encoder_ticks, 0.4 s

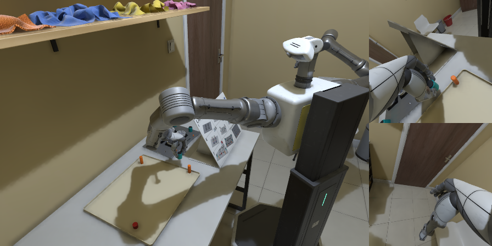R joints -14 85 51 127 90 -91 31, 427 -521 362, 0 0 -100, 100 0 0, 104, tips 9 -10 133, 25 112 135, 7 113 135, -11 113 131. L joints 50 118 -98 115 -25 43 66, 330 475 99, -1 0 -100, -30 95 0, 19, tips 16 -33 134, 26 -68 135, 6 -69 135, -11 -47 60. Torso joints 662. Base. Camera -539 856 819, 78 -38 -49, -46 -89 -5
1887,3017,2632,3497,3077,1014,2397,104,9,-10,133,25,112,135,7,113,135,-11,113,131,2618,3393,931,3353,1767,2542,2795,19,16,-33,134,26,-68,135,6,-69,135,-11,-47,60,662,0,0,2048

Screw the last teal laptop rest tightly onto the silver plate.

1886,3016,2633,3498,3077,1013,2397,104,9,-10,133,25,112,135,7,113,135,-11,113,131,2648,3234,1024,3157,1713,2668,2861,4,17,-49,129,24,-59,132,6,-60,132,-11,-47,60,662,0,0,2048
